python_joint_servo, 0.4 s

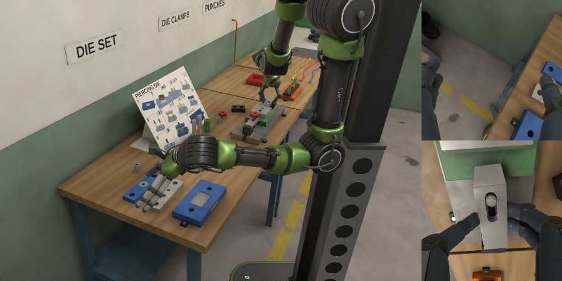R joints 90 23 59 -35 -99 -64, 21 -712 82, 1 -2 -100, 90 -44 2, 30, tips 0 -22 144, 12 25 146, -12 25 146. L joints 15 -9 114 50 -80 61, 540 231 231, 67 0 -74, 0 -100 0, 126, tips 0 75 145, 12 -74 147, -12 -74 147. Torso joints 829. Base. Camera 399 1057 869, -4 -86 -50, -100 3 3
right.servo_j([1.571, 0.403, 1.035, -0.611, -1.733, -1.119])
right.gripper.move(0.030)
right.move_thumb(0.000, -0.022, 0.144)
right.move_index(0.012, 0.025, 0.146)
right.move_middle(-0.012, 0.025, 0.146)
left.servo_j([0.263, -0.156, 1.986, 0.873, -1.397, 1.071])
left.gripper.move(0.126)
left.move_thumb(0.000, 0.075, 0.145)
left.move_index(0.012, -0.074, 0.147)
left.move_middle(-0.012, -0.074, 0.147)
torso.move(0.829)
base.move(0.000, 0.000, 0.000)

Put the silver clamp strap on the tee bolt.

right.servo_j([1.572, 0.407, 1.008, -0.608, -1.711, -1.105])
right.gripper.move(0.017)
right.move_thumb(0.000, -0.019, 0.143)
right.move_index(0.012, 0.022, 0.145)
right.move_middle(-0.012, 0.022, 0.145)
